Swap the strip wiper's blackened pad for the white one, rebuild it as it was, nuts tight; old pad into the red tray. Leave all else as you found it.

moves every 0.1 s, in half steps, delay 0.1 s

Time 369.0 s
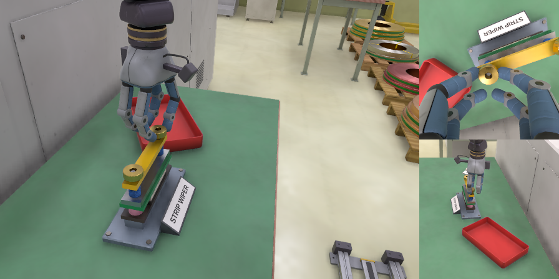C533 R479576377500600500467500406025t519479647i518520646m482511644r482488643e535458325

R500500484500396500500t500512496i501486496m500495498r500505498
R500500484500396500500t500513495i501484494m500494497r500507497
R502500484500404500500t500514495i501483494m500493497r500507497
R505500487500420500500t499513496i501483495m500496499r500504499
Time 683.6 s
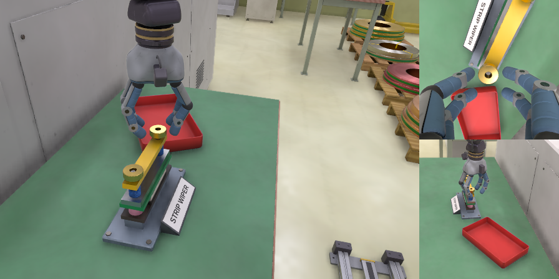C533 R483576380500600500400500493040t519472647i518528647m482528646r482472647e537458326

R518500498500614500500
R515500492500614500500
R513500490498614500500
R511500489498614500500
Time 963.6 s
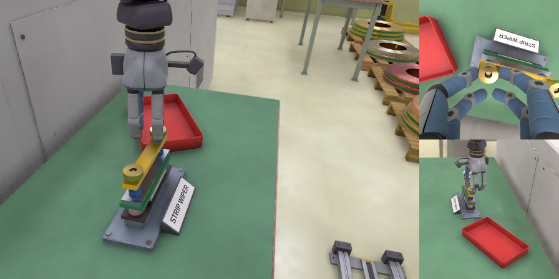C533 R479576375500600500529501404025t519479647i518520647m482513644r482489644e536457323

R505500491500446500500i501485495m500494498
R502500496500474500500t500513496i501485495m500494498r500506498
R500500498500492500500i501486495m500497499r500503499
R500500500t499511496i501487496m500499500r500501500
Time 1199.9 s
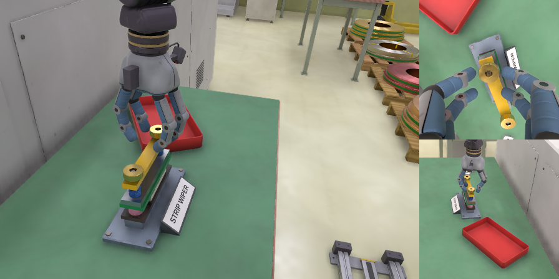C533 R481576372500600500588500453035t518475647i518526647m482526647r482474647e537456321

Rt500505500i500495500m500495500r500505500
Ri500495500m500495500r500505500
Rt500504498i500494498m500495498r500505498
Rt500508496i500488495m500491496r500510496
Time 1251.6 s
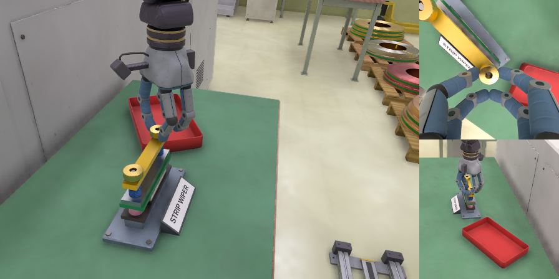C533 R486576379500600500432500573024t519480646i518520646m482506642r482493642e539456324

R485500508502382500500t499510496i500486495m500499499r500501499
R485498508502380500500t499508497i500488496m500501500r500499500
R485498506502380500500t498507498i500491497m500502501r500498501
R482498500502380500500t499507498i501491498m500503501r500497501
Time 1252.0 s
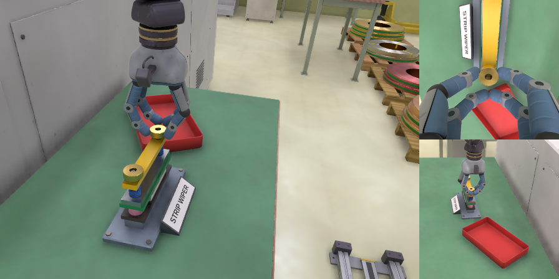C533 R483576380500600500400500500023t520480646i518520646m482507642r482492642e537458325

R481500496502380502500t499509497i501489496m500501500r500499500
R485500492500382502500t499508497i501490497m500501500r500499500
R485500490500382500500i501490497
R488500485502380500500i501489497
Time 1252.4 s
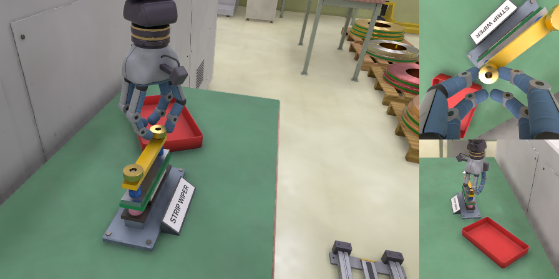C533 R480576378500600500440500420024t519480646i518520646m482509643r482491643e535458325

R490500485502380502500t499511496i501486495m500497499r500503499
R496500482500382502500t499513496i501485495m500495498r500505498
R500500482500382500500t500512496i501486495m500497499r500503499
R500500482502392500500t499513496i501485495m500497499r500503499
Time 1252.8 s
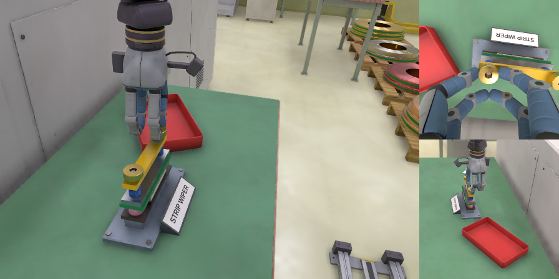C533 R479576375500600500518500402024t519480646i518520646m482506642r482493642e535458323

R504500485502414500500t500508497i501490497m500503501r500497501
R505500491500444500500i501489497m500502501r500498501
R504500498500474500500i501489497
Ri501491497m500501501r500499501
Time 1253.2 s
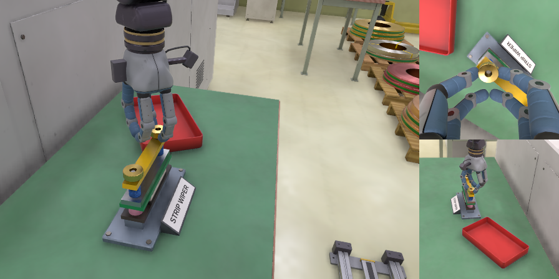C533 R480576373500600500558500418024t519480646i518520646m482508643r482491643e536457322

Rt499510497i501488496m500499500r500501500
Rt499511496i502487495m500497498r500503498
R500500500500504500500t500506498i501493498m500498499r500502499
R500500500500508500500t501500500i500500501m500501500r500499500
R498500502500520500500t500499500i500501500m500502501r500498501
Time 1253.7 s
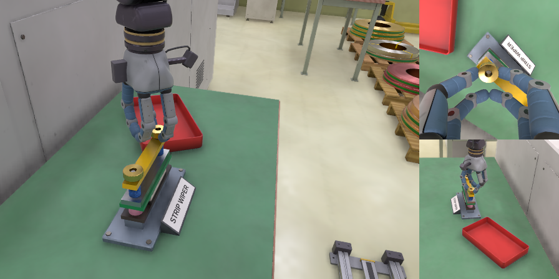C533 R479576373500600500556500417025t519479647i518520646m482507642r482492642e536457322

R498500504498534500500i500501500m500503501r500497501
R497500508498560500500t500499500i500501500
R498500514500588500500i500501500m500503501r500497501
R498500516500608500500t500496500i500505500m500506501r500494501
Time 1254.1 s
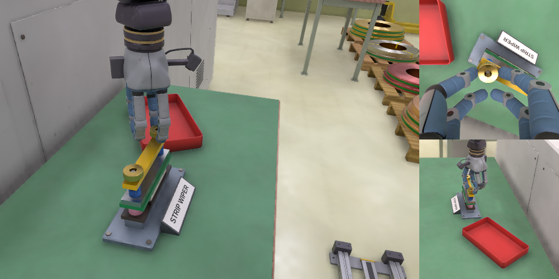C533 R479576375500600500519500402029t519477647i518522647m482510643r482489643e535457323

R502500518498614500500t500493500i500507500m500514502r500486502
R504500518498616500500t499494500m500515503r500486503
R508500515498616498500t499498500i500503500m500512502r500489502
R512500513500616498500m500507501r500493501
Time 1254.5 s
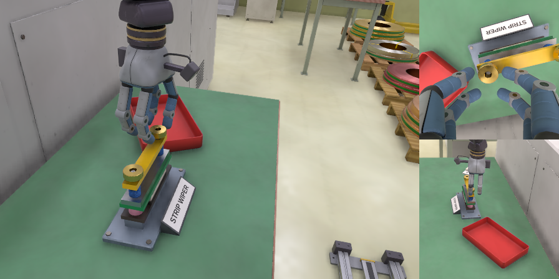C533 R480576378500600500442500418041t519471647i518528647m482524646r482476646e535458325

R514500513500616500500
R515500508500616500500
R517500504498616500500m500501501
R518502502498616500500
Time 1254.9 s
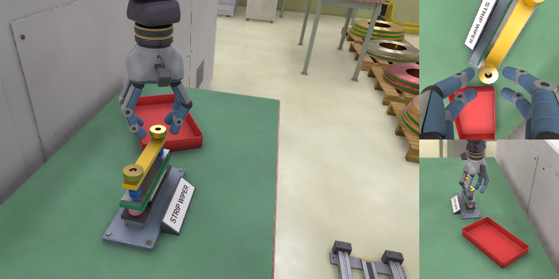C533 R483576380500600500401500486040t518471647i518528647m482527646r482472646e537458326

R518500500500616500500
R515500494500616498500
R515500490498616500500
R513502488498616500500
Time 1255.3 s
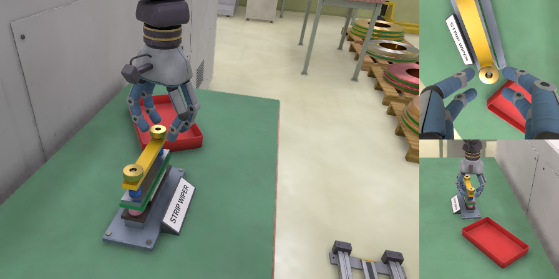C533 R486576379500600500422500562040t518471647i518528647m482528647r482472646e539457325

R511500487500616500500
R506500483500614498500
R504500483498616500500
R500500484498616500500
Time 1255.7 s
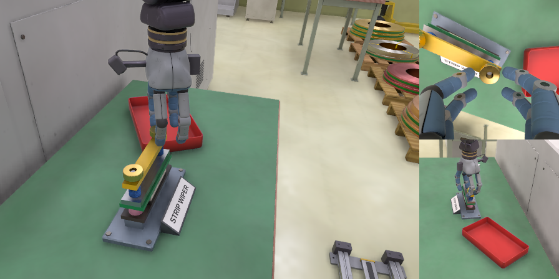C533 R488576376500600500491500600040t518471647i518528647m482528647r482472646e540455323

R498500482500616500500
R494500483500616500500
R490500485498616500500
R486500487498616500500
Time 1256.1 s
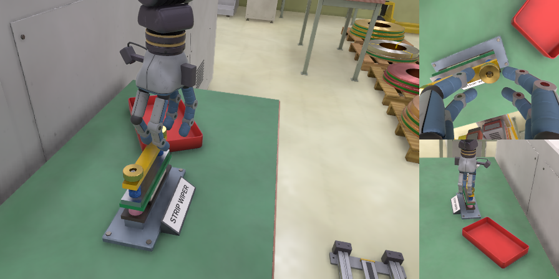C533 R487576373500600500566500575040t518471647i518528647m482528647r482472646e540455321

R485500490498616498500
R483500494500616500500
R484502498500616500500
R484500500500616500500
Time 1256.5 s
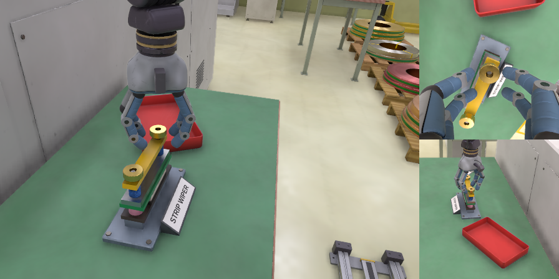C533 R483576371500600501600500503040t518471647i518528647m482528647r482472646e538455321

R482500504498616500500
R486500504498592500500
R492500503498548500500
R498500500500514500500
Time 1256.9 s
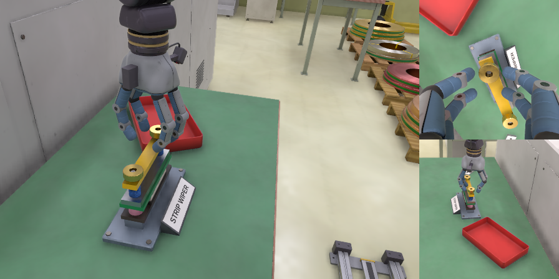C533 R481576372500600500584500445040t518471647i518528647m482528647r482472646e537456322

hold
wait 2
Rt500504500i500496500m500495500r500503501
Rt500506500i500495500m500494500r500506501
Rt500506500i500495500m500494500
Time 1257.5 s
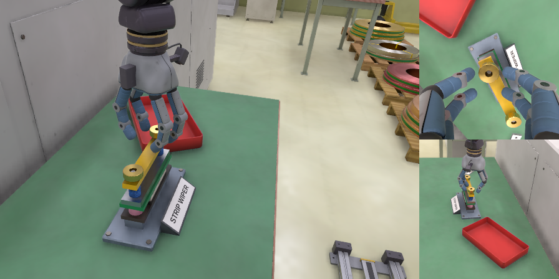C533 R481576372500600500583500445037t518473647i518526647m482526647r482473647e537456322

Rt500506500i500495500m500494500r500506500
Rt500505500i500495500r500506500
Rt500502499i500498499m500497499r500503499
Rt500506498i500492497m500492497r500508497
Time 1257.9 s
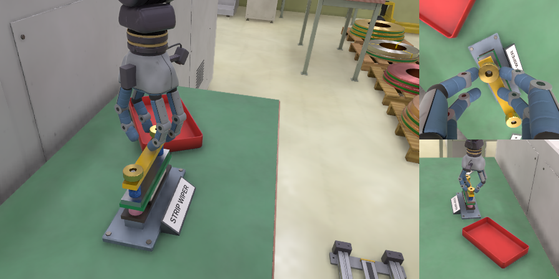C533 R481576372500600500583500445027t518479647i518522647m482519647r482480647e537456322

Rt500510496i500486495m500487495r500513495
R502500500500496500500t500512495i500484494m500485494r500514494
R502500500500486500500t500513496i500483495m500488496r500512496
R506500497500468500500t500513496
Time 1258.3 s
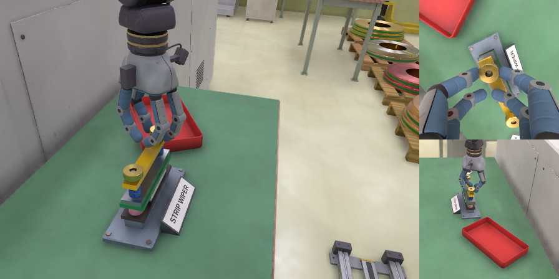C533 R481576372500600500584500446024t518480646i518520646m482507642r482493642e537456322

R508498497500450500500m500496499r500504499
R512498497500426500500t500511496i500485495m500498499r500502499
R516500498502402500500t500508497i500489496m500502500r500499500
R518500500502388500500t499506498i500492498m500504502r500496502
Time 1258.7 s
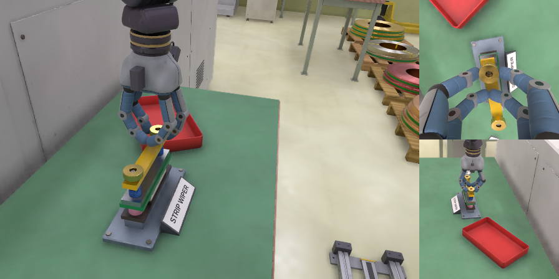C533 R483576371500600500599500484024t519480647i518521646m482506643r482493642e538455321

R518500502502382500500t499505498i500494498m500505502r500495502
R515500506500382500500t499505499i500495499m500505502r500494502
R513500511500380500500r500496501
R512500515500382500500t500506498i501491497m500500499r500500499
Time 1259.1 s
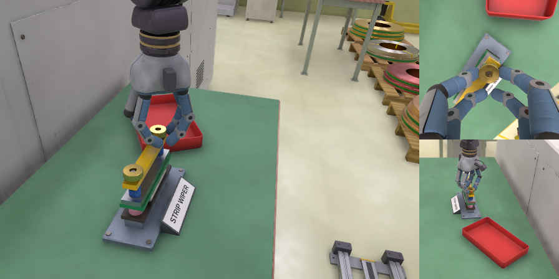C533 R486576372500600500579500561025t519480647i518522647m482511644r482488644e540455321

R510498515502382502500m500499499r500502499
R506500515502382500500t500505498i501492498m500500501r500500501
R502498518502380500500t499506498i501491497m500499500r500501500
R498500518500380500500t499508497i501487496m500496499r500504499
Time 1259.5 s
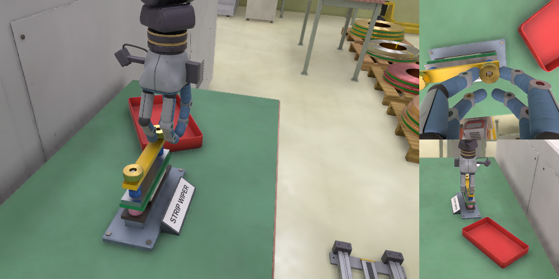C533 R487576375500600500509500600025t519480647i518521647m482512644r482488644e540455323

R498500516500382500500t499509497i501487496m500495498r500505498
R492500515500382500500t500505498i501492497m500501500r500499500
R490500515502380500500t500506499i501491498m500502501r500498501
R485500512502380500500t500504499i501493498m500504502r500496502
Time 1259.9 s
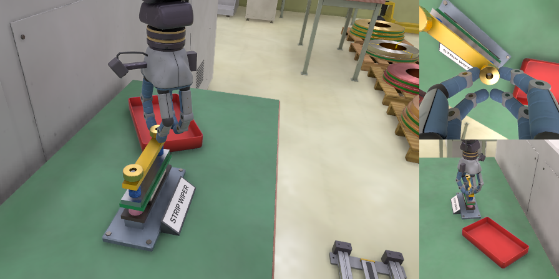C533 R487576379500600500432500574025t519480646i518521646m482509643r482491643e539457325

R483500508502382500500i501494498m500504501r500496501
R483500506500382500500i501495499r500497501
R482500500500382500500i501495498
R482500498500380502500i501495498
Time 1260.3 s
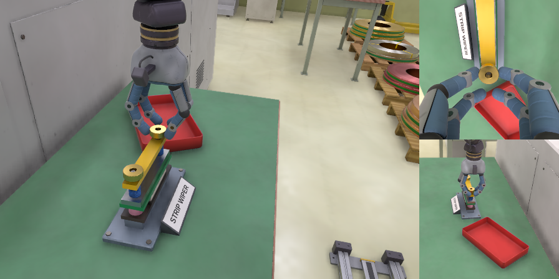C533 R483576380500600500400500500025t519479647i518521646m482513645r482487645e537458326

R483500494500382502500t499506498i501494498m500499500r500501500
R485500490502382502500i502494499
R484498488502382500500t499507498i502492498m500497499r500503499
R488498485502380500500t499508498i502491498m500496499r500503499
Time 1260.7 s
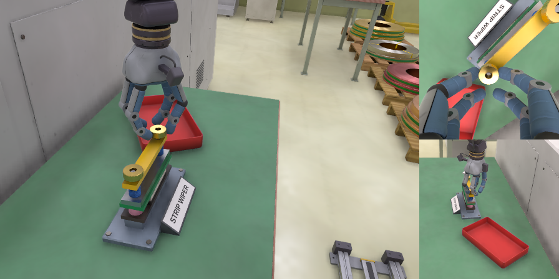C533 R480576379500600500432500426025t519479647i518521646m482513645r482487645e536458325

R490500485500382500500t499509497i502491497r500504498
R498500480500382500500i502491497
R502500480500382500500t500505498i502495499m500503501r500497501
R502500482500394502500i502495499
